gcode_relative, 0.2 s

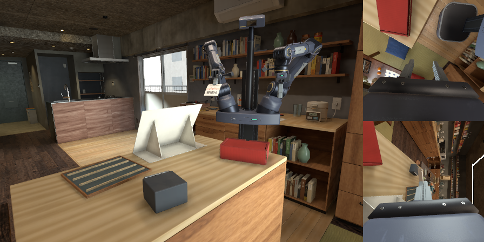R 556 -139 1184, 93 12 -34, 34 0 94, 0. L 462 202 1117, 0 1 -100, -100 0 0, 50. Base. Camera 1705 133 1206, -90 -38 -19, -38 92 -2

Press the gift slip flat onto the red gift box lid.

T1 G91 G1 X0.0 Y0.0 Z0.0 A0.0 B0.0 C0.0 S0.0
M100 (base) 24.7 31.9 -1.7
